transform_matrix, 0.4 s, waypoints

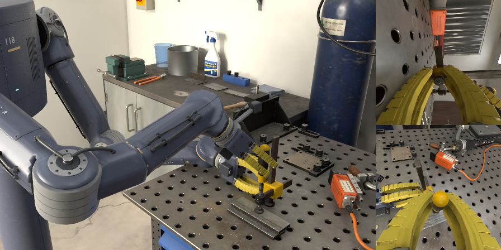R 758 -106 151, 68 27 -68, 42 -91 5, 19. L 778 -29 50, 75 -66 -5, 8 1 100, 22. Camera 653 -954 618, -10 91 -39, 99 11 0
right matrix: 0.605 0.421 0.676 0.758 0.323 -0.906 0.275 -0.106 0.728 0.052 -0.684 0.151; gripper: 0.019
left matrix: 0.659 0.075 0.748 0.778 0.750 0.009 -0.662 -0.029 -0.057 0.997 -0.050 0.050; gripper: 0.022

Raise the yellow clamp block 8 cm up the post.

right matrix: 0.528 0.633 0.566 0.758 0.472 -0.773 0.425 -0.103 0.706 0.043 -0.707 0.152; gripper: 0.000
left matrix: 0.656 0.082 0.750 0.779 0.753 0.009 -0.659 -0.029 -0.060 0.997 -0.056 0.049; gripper: 0.000
